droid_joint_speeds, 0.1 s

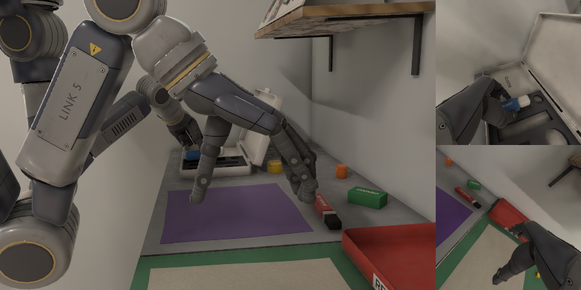R joints -32 30 28 122 -16 -110 -8, 449 -159 133, 0 0 -100, 100 0 0, 96, tips 15 -12 123, 21 106 124, 4 106 125, -13 107 122, -28 104 102. L joints -10 3 38 119 -23 -80 68, 409 430 47, 49 0 -87, 0 -100 0, 14, tips 15 -26 124, 15 -65 125, 6 -45 63, -10 -42 56, -22 -41 51. Torso joints 549. Base. Camera 396 -544 274, 5 97 -22, 100 -6 -5

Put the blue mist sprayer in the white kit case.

[0.00, 0.00, 0.00, 0.00, 0.00, 0.00, 0.00, 0.00, 0.000, 0.000, 0.000, 0.000, 0.000, 0.000, 0.000, 0.000, 0.000, 0.000, 0.000, 0.000, 0.000, 0.000, 0.000, 0.01, 0.02, 0.00, -0.05, -0.01, 0.04, 0.00, 1.00, 0.000, 0.000, 0.000, 0.000, 0.000, 0.000, 0.000, 0.000, 0.000, 0.000, 0.000, 0.000, 0.000, 0.000, 0.000, 0.000, 0.000, 0.000, 0.00]
